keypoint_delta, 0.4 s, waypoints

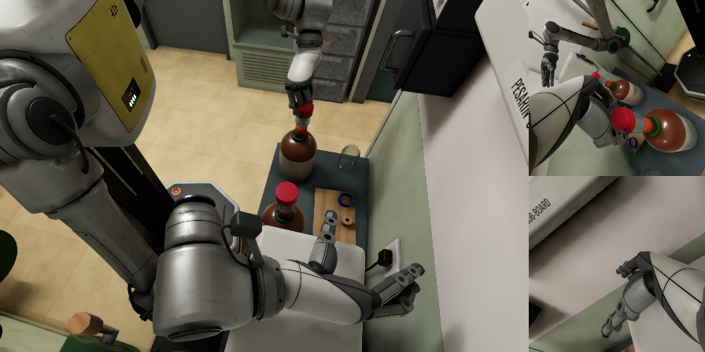R 137 345 108, 63 37 69, 73 3 -68, 104, tips 9 -10 133, 25 112 135, 7 113 135, -11 113 131. L 99 499 540, 26 95 -16, 47 2 88, 30, tips 13 -16 134, 18 -76 135, 7 -48 68, -11 -47 60. Base. Camera 1474, -1 85 53, 100 2 0

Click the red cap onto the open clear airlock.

R501500500 L501499501492500487506500512t504458487i505538484m500500500r500501500 B500500500
